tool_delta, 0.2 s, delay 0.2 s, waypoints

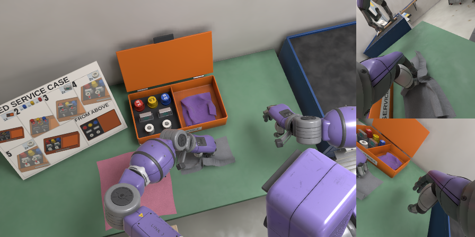R 290 1157 493, 0 100 1, -33 -1 94, 45, tips 15 17 124, 23 77 125, 6 77 125, -10 40 66. L 64 1285 433, 1 100 0, -97 1 -25, 0, tips 16 -41 122, 21 -54 125, 4 -55 125, -13 -51 122. Base. Camera 1300, -2 91 41, 100 3 0

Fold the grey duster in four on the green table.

R500500500499500501500t500500500i500500500m500500500r500500500 L501501499500500500501t502483493i499511496m500506498r500502500 B500500500
